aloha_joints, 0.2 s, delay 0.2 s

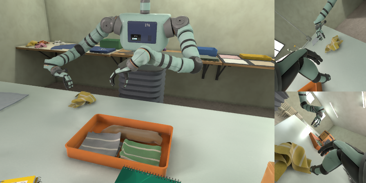R joints -1 52 0 87 141 -76 -61, 392 -356 93, 19 46 -87, 45 74 49, 44, tips 13 11 105, 18 67 105, 3 67 105. L joints 49 29 -47 102 87 -73 2, 423 -36 157, 2 -13 -99, -15 98 -14, 43, tips 13 -12 105, 18 -67 105, 4 -67 105. Torso joints 282. Base. Camera 1253 263 470, -90 -22 -37, -25 97 3
[0.851, 0.498, -0.825, 1.784, 1.510, -1.278, 0.041, 0.53, 0.013, -0.012, 0.105, 0.018, -0.067, 0.105, 0.004, -0.067, 0.105, -0.017, 0.915, 0.002, 1.526, 2.464, -1.319, -1.072, 0.54, 0.013, 0.011, 0.105, 0.018, 0.067, 0.105, 0.003, 0.067, 0.105, 0.282, 0.000, 0.000, 0.000]

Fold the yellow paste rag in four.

[0.851, 0.499, -0.825, 1.785, 1.511, -1.278, 0.042, 0.53, 0.013, -0.011, 0.105, 0.018, -0.067, 0.105, 0.004, -0.067, 0.105, 0.154, 0.856, -0.043, 1.199, 2.683, -1.705, -1.210, 0.54, 0.013, 0.011, 0.105, 0.018, 0.067, 0.105, 0.003, 0.067, 0.105, 0.282, 0.000, 0.000, 0.000]
